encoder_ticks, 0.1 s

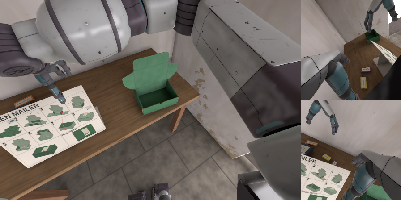R joints 103 1 -93 109 55 -92 99, 502 288 363, 0 0 -100, 99 16 0, 119, tips 21 -14 152, 30 130 153, 6 130 154. L joints 47 57 -4 78 86 -98 -55, 641 595 355, 0 0 -100, -55 84 0, 119, tips 21 16 150, 30 -133 152, 6 -133 153. Torso joints 555. Base. Camera 118 -9 744, 57 -8 -82, -14 -99 0
3225,2058,990,3292,2679,1001,3180,119,21,-14,152,30,130,153,6,130,154,2578,2697,2008,2937,3031,933,1421,119,21,16,150,30,-133,152,6,-133,153,555,0,0,2048

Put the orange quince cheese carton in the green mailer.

3225,2058,990,3292,2679,1001,3180,119,21,-14,152,30,129,154,6,131,154,2577,2697,2008,2937,3032,933,1421,119,21,17,150,30,-132,152,6,-133,153,555,7,33,2048
